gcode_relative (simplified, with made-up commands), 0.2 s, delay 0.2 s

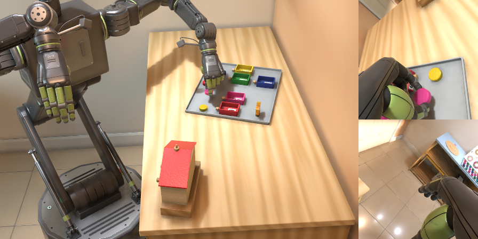R 471 -160 361, 0 0 -100, 94 -34 0, 96, tips 15 -12 123, 21 106 124, 4 106 125, -13 107 122, -28 104 102. L 301 443 57, -1 0 -100, -90 43 1, 13, tips 15 -27 124, 15 -66 125, 7 -44 66, -10 -41 58, -21 -40 53. Base. Camera 1395 -447 1000, -66 45 -61, 59 81 -4

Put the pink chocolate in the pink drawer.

T2 G91 G1 X20.6 Y29.2 Z-0.2 A0.1 B0.0 C11.2 S0.0
T2 M100 (ring) 0.1 -0.7 -1.4
T2 M100 (little) -0.2 -0.6 -0.9
